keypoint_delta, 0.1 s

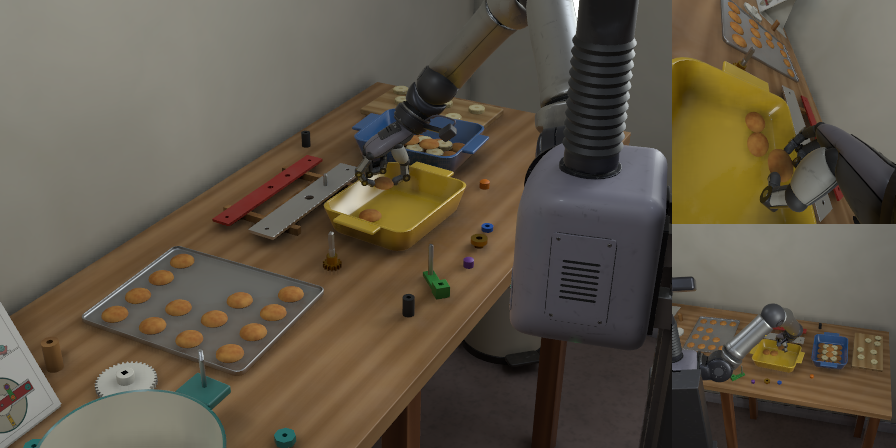R 59 772 1490, 0 100 0, -99 0 -16, 18, tips 14 18 91, 14 60 91, 6 36 57, -8 35 50. Base. Camera 822, -1 49 87, 100 3 0

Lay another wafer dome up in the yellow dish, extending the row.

R498531501496500499505500500t500501499i500497499m500500499r500500500
